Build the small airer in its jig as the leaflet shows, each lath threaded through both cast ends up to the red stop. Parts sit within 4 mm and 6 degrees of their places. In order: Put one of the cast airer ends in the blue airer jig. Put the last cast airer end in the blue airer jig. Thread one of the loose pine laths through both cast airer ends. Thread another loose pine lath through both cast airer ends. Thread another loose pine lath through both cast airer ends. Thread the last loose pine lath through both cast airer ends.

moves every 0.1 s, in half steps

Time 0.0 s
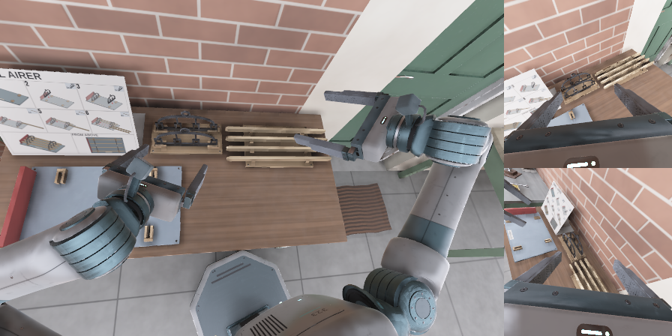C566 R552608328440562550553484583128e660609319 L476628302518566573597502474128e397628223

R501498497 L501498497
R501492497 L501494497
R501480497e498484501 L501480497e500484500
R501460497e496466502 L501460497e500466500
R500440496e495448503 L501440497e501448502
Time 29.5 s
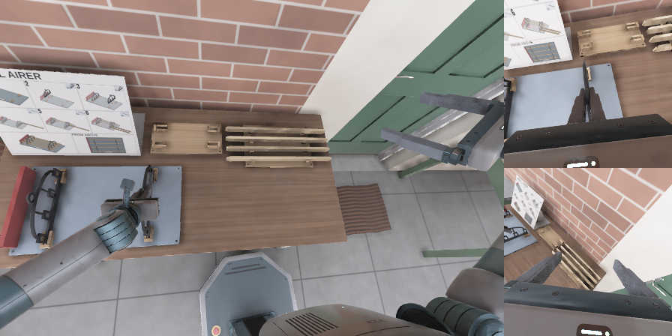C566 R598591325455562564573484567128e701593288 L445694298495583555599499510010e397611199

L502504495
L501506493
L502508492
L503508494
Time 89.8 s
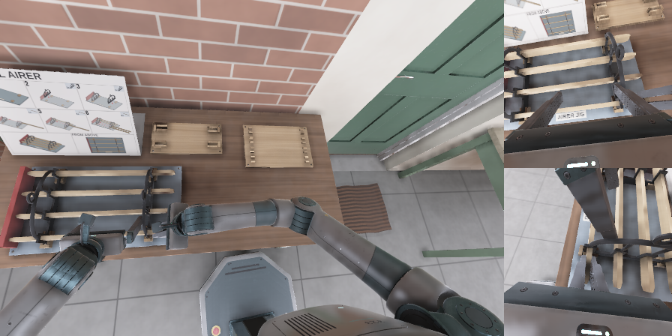C566 R455713268446584494490500599011e573677283 L427699275495587550599500510128e402617165

hold
hold
R504498498
L501496497
R511486499 L492494498
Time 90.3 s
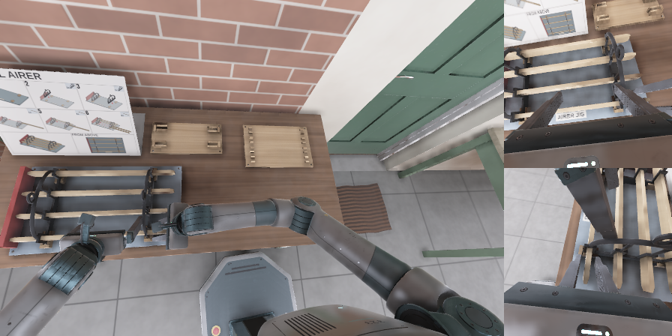C566 R455713268446584494490500599034e573677283 L427699275495587550599500510128e402617165

R518474499 L482486496
R537452500 L475472491
R554436503 L474454485
R571422505 L472430479
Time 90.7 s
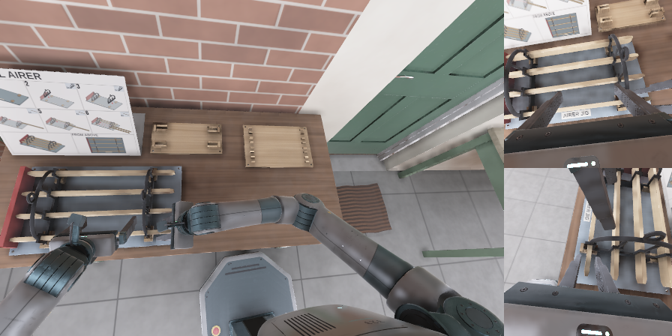C566 R460706269446584495490500599034e575676286 L423695273495587550599500510128e403617161

R581412506 L471410472
R582410508 L472400470e522510449
R578416505 L474400469e521510455
R565430506 L479416475e516512466
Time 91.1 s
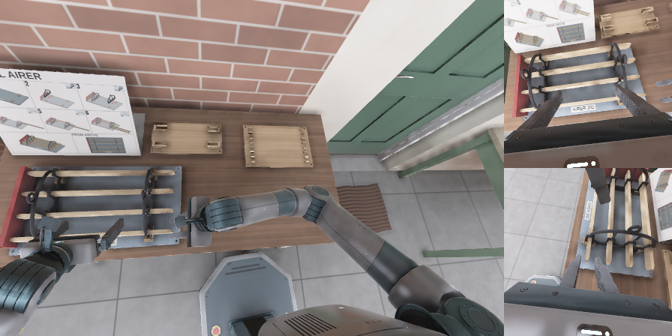C566 R472693270446584495490500599034e582674292 L419680269495587550599500510128e406618153

R549446503 L483434482
R532466501 L491458487
hold
hold
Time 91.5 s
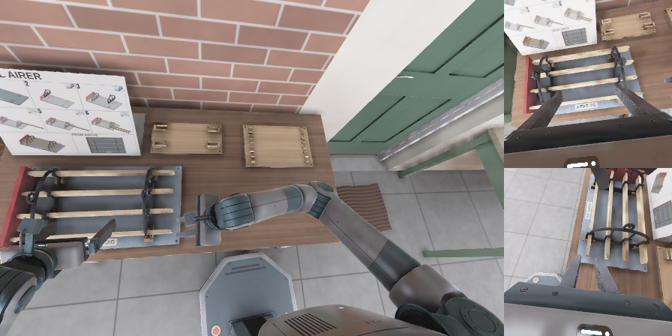C566 R476688270446584495490500599034e585672295 L417674268495587550599500510128e408619150

R504496500
hold
hold
hold
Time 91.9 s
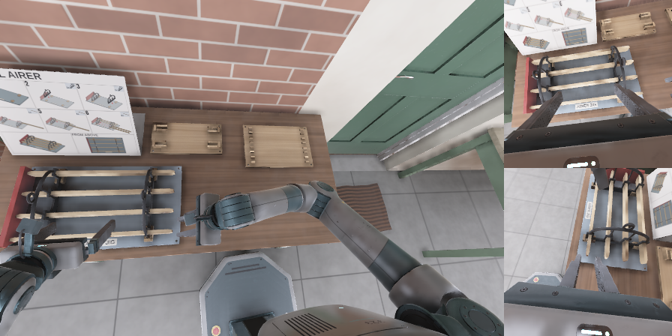C566 R477688271446584494490500599034e585671295 L417674267495587550599500510128e408619150

hold
hold
hold
hold
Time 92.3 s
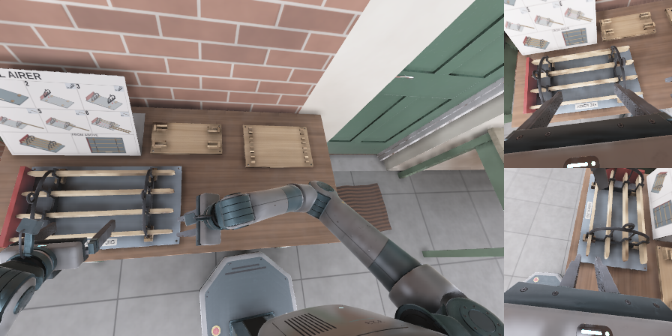C566 R477688271446584494490500599034e585671295 L417674267495587550599500510128e408619150

done
